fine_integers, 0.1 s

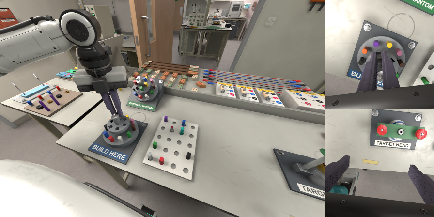R 337 -324 203, 0 0 -100, 0 -100 0, 128. L 351 293 90, 0 0 -100, 54 -84 0, 10. Base. Head 21 43. Camera 147 30 381, 68 27 -68, 36 -93 0
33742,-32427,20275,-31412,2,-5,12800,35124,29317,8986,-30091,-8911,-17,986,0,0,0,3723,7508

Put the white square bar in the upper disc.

33751,-32422,20272,-31413,4,-1,12800,35124,29317,8886,-30095,-8909,-12,2486,-20,-1,1,3726,7507
